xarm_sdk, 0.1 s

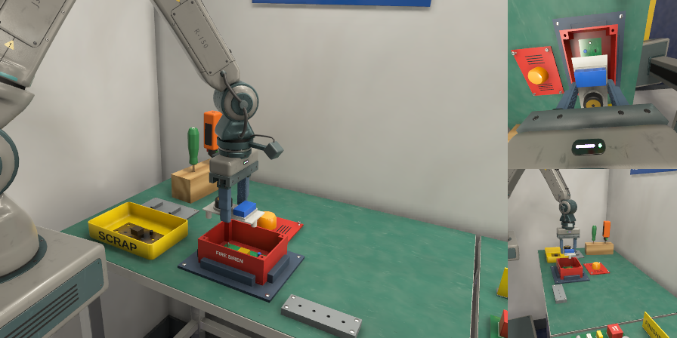R 403 -248 118, 0 -1 -100, -99 11 0, 55. Base. Camera -272 -550 486, 87 34 -35, 38 -93 4
arm.set_servo_cartesian([403.3, -248.1, 118.4, -179.7, -0.3, -96.5])
arm.set_gripper_position(423)
base.move(0.0, 0.0, 0.0)

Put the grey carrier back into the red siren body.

arm.set_servo_cartesian([403.3, -247.9, 110.7, -179.8, -0.2, -96.5])
arm.set_gripper_position(347)
base.move(0.1, 0.0, 0.0)
